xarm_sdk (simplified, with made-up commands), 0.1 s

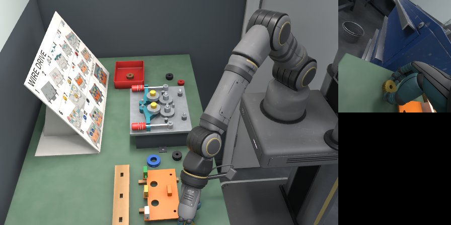R 425 395 833, 0 0 -100, 50 87 0, 24, tips 12 19 105, 20 56 106, 5 55 106. Base. Camera 507 832 1583, -6 -75 -66, -100 8 0
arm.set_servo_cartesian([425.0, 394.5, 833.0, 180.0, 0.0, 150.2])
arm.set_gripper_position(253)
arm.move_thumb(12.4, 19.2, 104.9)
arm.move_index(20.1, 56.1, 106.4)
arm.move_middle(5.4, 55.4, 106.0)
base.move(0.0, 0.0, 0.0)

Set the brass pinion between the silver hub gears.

arm.set_servo_cartesian([424.8, 394.3, 832.6, 180.1, 0.0, 150.2])
arm.set_gripper_position(86)
arm.move_thumb(13.9, 31.6, 101.8)
arm.move_index(19.5, 48.7, 103.8)
arm.move_middle(5.4, 51.1, 103.4)
base.move(-0.1, 0.0, 0.0)
